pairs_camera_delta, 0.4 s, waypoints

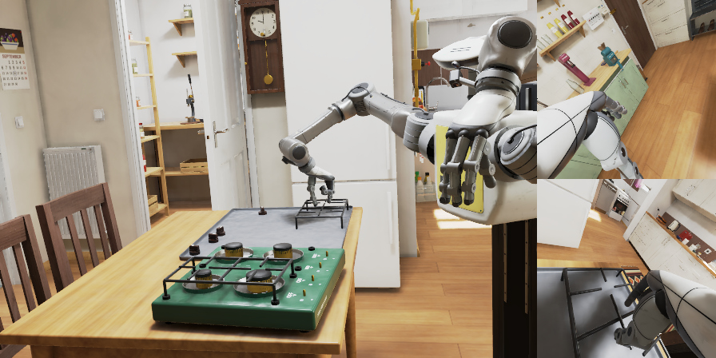R 199 81 2056, 8 98 18, 88 -15 45, 27, tips 14 21 134, 16 80 135, 7 47 80, -11 44 71. L 306 12 844, 8 98 19, 69 -19 70, 104, tips 9 10 133, 25 -112 135, 6 -113 135, -11 -113 131. Base. Camera 539, -8 -98 -18

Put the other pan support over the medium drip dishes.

R: position x=+3 y=+27 z=+4 rotation rx=+0.0 ry=-0.1 rz=+0.0 grip=-5 thumb thumb_x=+1 thumb_y=+4 thumb_z=+0 index index_x=+0 index_y=-3 index_z=+0 middle middle_x=+0 middle_y=+0 middle_z=-1 ring ring_x=+0 ring_y=+0 ring_z=-1 | L: position x=+0 y=+0 z=+0 | base forward=+0 left=+0 turn_left=+0.0
